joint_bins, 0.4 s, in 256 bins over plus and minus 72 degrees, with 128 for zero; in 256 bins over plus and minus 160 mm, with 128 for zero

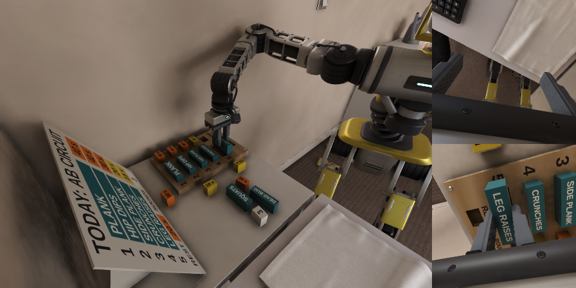R joints 61 105 -74 113 -88 75 -63, 281 -488 76, 0 1 -100, 95 -31 0, 23. L joints 122 28 -102 81 -63 98 -128, 472 133 308, 0 0 -100, 0 -100 0, 110. Torso joints 310. Base. Camera 801 -174 521, -67 -44 -60, -55 84 0

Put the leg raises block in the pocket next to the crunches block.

126 128 125 123 128 124 121 0 128 128 128 128 128 128 128 255 128 128 128 128
